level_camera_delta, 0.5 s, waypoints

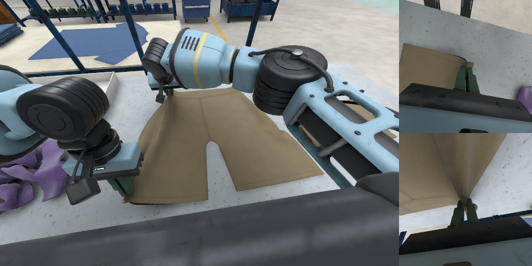R -127 364 466, -8 89 45, -99 -1 -16, 8. L -168 328 69, 4 95 -31, -99 0 -13, 4. Base. Head -8 55. Camera 410, 0 82 57, 100 0 0

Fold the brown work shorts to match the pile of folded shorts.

R506482502500501500500 L530450510500500500496 B500500500 E496499
